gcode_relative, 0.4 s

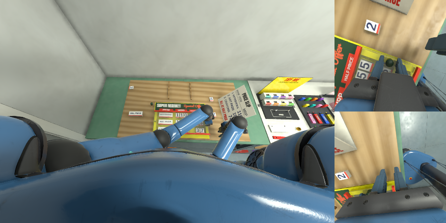R 313 -371 889, 0 0 -100, -100 0 0, 24. L 404 -292 876, 6 -34 -94, -98 -18 0, 34. Base. Camera 93 2 1667, 44 1 -90, 3 -100 0

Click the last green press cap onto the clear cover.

T2 G91 G1 X0.4 Y-0.1 Z4.8
